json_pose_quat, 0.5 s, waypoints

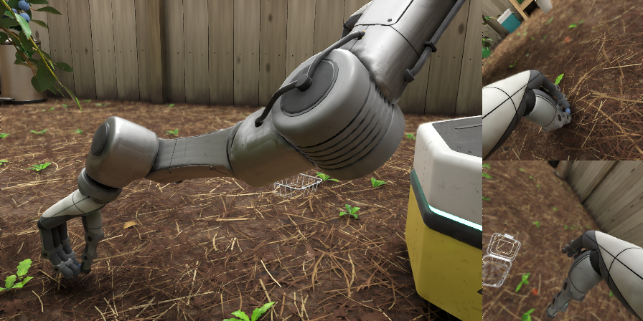R 621 -77 346, 0 0 -100, 100 0 0, 104, tips 9 -10 133, 25 112 135, 7 113 135, -11 113 131. L 450 681 37, -3 -3 -100, -67 -74 4, 2, tips 17 -40 134, 25 -64 135, 6 -52 135, -11 -53 132. Camera -268 798 407, 83 -49 -27, -51 -86 1
{"right": {"position": [0.621, -0.077, 0.346], "rotation": [0.000, -0.707, -0.707, 0.001], "gripper": 0.104, "thumb": [0.009, -0.010, 0.133], "index": [0.025, 0.112, 0.135], "middle": [0.007, 0.113, 0.135], "ring": [-0.011, 0.113, 0.131]}, "left": {"position": [0.450, 0.681, 0.037], "rotation": [0.018, 0.932, -0.362, -0.008], "gripper": 0.002, "thumb": [0.017, -0.040, 0.134], "index": [0.025, -0.064, 0.135], "middle": [0.006, -0.052, 0.135], "ring": [-0.011, -0.053, 0.132]}}

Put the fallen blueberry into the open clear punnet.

{"right": {"position": [0.621, -0.076, 0.346]}, "left": {"position": [0.460, 0.553, 0.044], "rotation": [0.014, 0.909, -0.417, -0.007], "gripper": 0.000, "thumb": [0.017, -0.042, 0.133], "index": [0.025, -0.063, 0.135], "middle": [0.006, -0.051, 0.135]}}
